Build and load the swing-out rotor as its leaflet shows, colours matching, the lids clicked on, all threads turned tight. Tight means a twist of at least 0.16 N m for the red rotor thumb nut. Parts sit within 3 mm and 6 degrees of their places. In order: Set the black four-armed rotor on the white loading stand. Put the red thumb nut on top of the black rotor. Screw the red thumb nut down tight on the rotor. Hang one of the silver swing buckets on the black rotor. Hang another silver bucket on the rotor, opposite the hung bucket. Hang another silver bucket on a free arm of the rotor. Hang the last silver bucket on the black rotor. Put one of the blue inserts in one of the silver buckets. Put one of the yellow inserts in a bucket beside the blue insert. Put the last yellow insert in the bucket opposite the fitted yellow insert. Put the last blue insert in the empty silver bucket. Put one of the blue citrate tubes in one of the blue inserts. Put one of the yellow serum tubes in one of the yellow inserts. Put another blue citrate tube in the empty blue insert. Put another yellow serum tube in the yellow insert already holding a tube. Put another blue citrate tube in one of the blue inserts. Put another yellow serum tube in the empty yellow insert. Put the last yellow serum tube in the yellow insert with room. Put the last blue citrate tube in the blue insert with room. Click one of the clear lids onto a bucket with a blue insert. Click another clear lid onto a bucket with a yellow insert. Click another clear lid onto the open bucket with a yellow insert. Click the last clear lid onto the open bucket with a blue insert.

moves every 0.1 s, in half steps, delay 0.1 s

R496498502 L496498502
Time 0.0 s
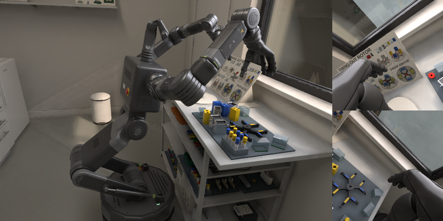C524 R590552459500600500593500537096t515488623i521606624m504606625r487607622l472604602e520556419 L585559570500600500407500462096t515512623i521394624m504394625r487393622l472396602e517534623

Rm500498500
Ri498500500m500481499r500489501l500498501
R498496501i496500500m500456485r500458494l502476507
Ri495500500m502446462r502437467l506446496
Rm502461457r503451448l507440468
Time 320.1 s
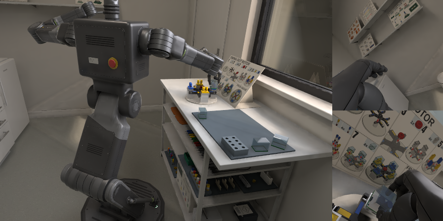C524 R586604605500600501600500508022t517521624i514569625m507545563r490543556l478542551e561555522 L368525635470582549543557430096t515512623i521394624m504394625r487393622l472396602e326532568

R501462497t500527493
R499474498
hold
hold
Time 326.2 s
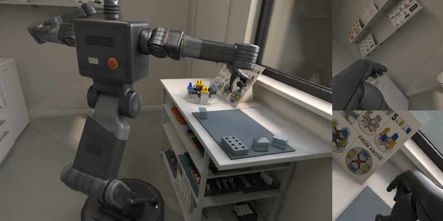C524 R608597538500600500589500546034t515513624i515580625m507543574r490540566l479539559e574530450 L368525635470582549543557430096t515512623i521394624m504394625r487393622l472396602e326532568

R545498356500478500500e449402405
R546498357500478500500e447408426
R545500360501478502500e449418445
R540504376500480500500e460434466
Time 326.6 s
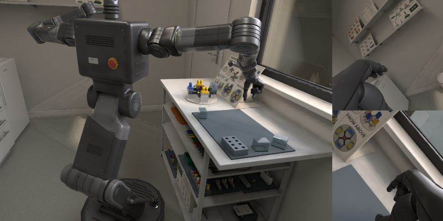C524 R617598509499600499581501559034t515513624i515580625m507543574r490540566l479539559e564511435 L368525635470582549543557430096t515512623i521394624m504394625r487393622l472396602e326532568

R536504399502484499500e473460478
R531508412500486500500e477492473
R534514408500486500500e476526458
R531522408500484500500e474554448
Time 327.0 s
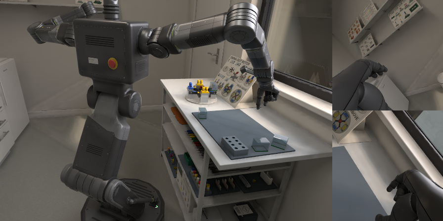C524 R625600486500600500573500568034t515513624i515580625m507543574r490540566l479539559e558508428 L368525635470582549543557430096t515512623i521394624m504394625r487393622l472396602e326532568

R531528406500484500500e475568450
R530540401498482501500
R535548392499482498500
R531552403499482498500
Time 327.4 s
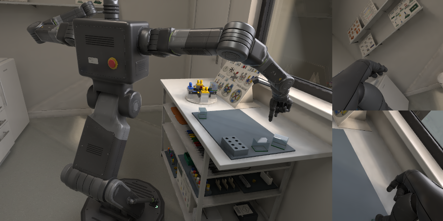C524 R630607467500600500566500575034t515513624i515580625m507543574r490540566l479539559e554523420 L368525634470582549543557430096t515512623i521394624m504394625r487393622l472396602e326532567

R523546426499486498500e495570496 Le500498500
R514534457500490500500
R507520478
R504508494
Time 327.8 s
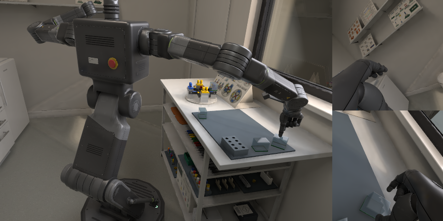C524 R634615456500600501561499579034t515513624i515580625m507543574r490540566l479539559e554534420 L368524634470582549543557430096t515512623i521394624m504394625r487393622l472396602e326532568

R500500500497500499500
hold
hold
R499498503
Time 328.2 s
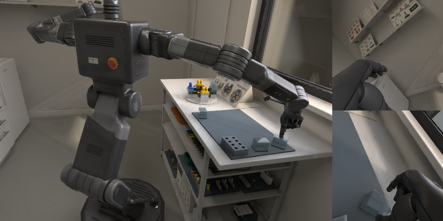C524 R634615456500600500561500579034t515513624i515580625m507543574r490540566l479539559e554534420 L368525635470582549543557430096t515512623i521394624m504394625r487393622l472396602e326532567

hold
hold
R498498505
hold
R498498505
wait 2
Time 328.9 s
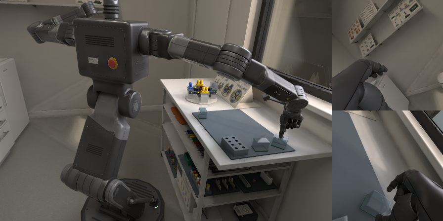C524 R634615456500600500561500579034t515513624i515580625m507543574r490540566l479539559e554534420 L368525635470582549543557430096t515512623i521394624m504394625r487393622l472396602e326532567

hold
R499504503
R499510503
R501522502
R501530502t500503500i500497500
